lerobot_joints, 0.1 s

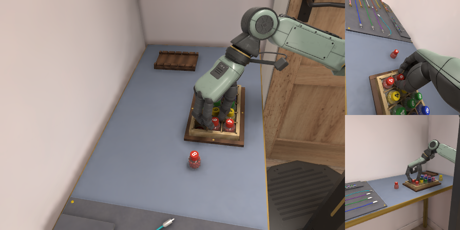R joints -72 -8 121 23 -81 -33, 115 414 57, -3 4 -100, -31 95 5, 24, tips 19 34 149, 31 77 150, 8 77 149, -13 51 69. Torso joints 634. Base. Camera -350 592 574, 70 -9 -71, -21 -97 -8
{"j1.pos": -71.5, "j2.pos": -8.0, "j3.pos": 121.4, "j4.pos": 23.3, "j5.pos": -80.8, "j6.pos": -33.3, "grip.pos": 21, "thumb_x.pos": 19.2, "thumb_y.pos": 33.8, "thumb_z.pos": 149.1, "index_x.pos": 30.9, "index_y.pos": 77.2, "index_z.pos": 150.2, "middle_x.pos": 8.3, "middle_y.pos": 77.0, "middle_z.pos": 149.3, "ring_x.pos": -13.3, "ring_y.pos": 51.1, "ring_z.pos": 69.1, "t1.pos": 634.2, "forward.pos": 0.0, "left.pos": 0.0, "turn_left.pos": 0.0}

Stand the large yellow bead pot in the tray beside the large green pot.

{"j1.pos": -71.5, "j2.pos": -8.0, "j3.pos": 121.4, "j4.pos": 23.3, "j5.pos": -80.8, "j6.pos": -33.3, "grip.pos": 24, "thumb_x.pos": 19.2, "thumb_y.pos": 33.0, "thumb_z.pos": 148.0, "index_x.pos": 30.9, "index_y.pos": 78.7, "index_z.pos": 149.5, "middle_x.pos": 8.2, "middle_y.pos": 78.1, "middle_z.pos": 149.3, "ring_x.pos": -13.3, "ring_y.pos": 48.1, "ring_z.pos": 77.1, "t1.pos": 634.2, "forward.pos": 0.1, "left.pos": 0.0, "turn_left.pos": 0.0}
